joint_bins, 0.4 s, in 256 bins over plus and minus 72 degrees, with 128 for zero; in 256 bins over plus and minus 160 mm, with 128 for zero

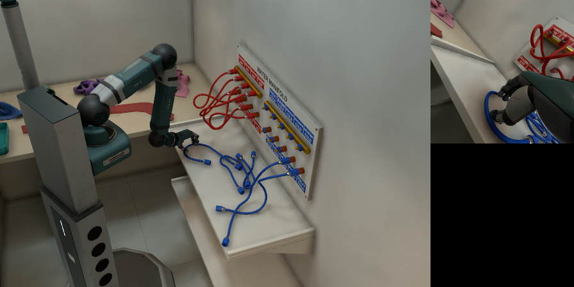R joints 3 66 131 -77 0, 504 -5 809, 40 -2 -92, 92 -4 40, 34, tips 15 23 124, 21 71 126, 4 72 125. Torso joints 718. Base. Camera -600 -1247 2046, 58 56 -59, 70 -72 0

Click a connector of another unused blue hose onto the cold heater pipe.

134 115 138 137 112 93 128 128 128 128 128 128 128 128 128 128 128 128 128
